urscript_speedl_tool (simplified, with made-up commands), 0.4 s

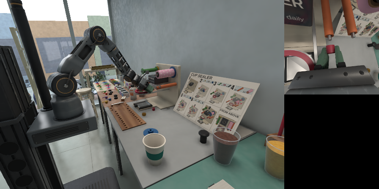R 45 289 953, 79 62 -3, 36 -50 -79, 21. Base. Camera 452, -2 32 95, 100 7 0

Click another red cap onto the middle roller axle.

speedl(in_tool([0.030, 0.000, 0.027, -0.01, 0.02, 0.00]), a=5)
rq_move(223)
set_base([0.000, 0.000, 0.000])
